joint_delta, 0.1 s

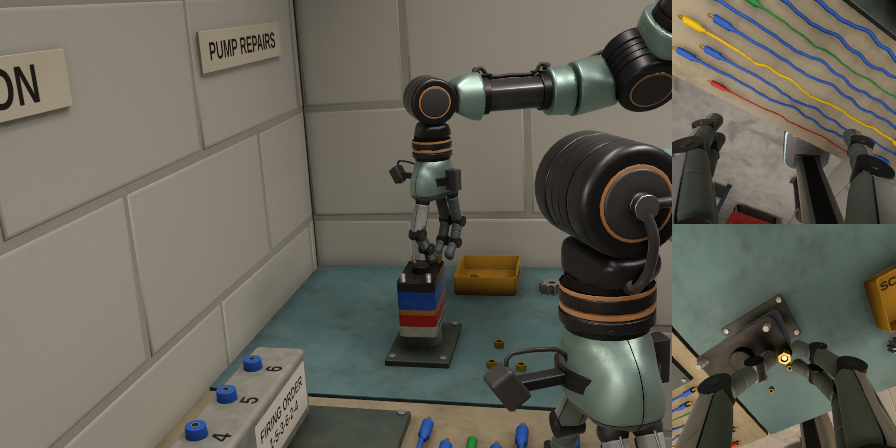R joints 7 36 83 36 -91 139, 447 -469 141, 0 0 -100, -80 -60 0, 16, tips 0 -17 145, 12 16 146, -12 16 146. L joints 24 0 77 0 -101 90, 545 237 162, 0 0 -100, 0 -100 0, 126, tips 0 75 145, 12 -74 147, -12 -74 147. Torso joints 897. Base. Camera 789 687 521, -15 -95 -26, -98 18 -8

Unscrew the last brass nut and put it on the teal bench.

R501500499500500496498t500502500i500499500m500499500 B500500500
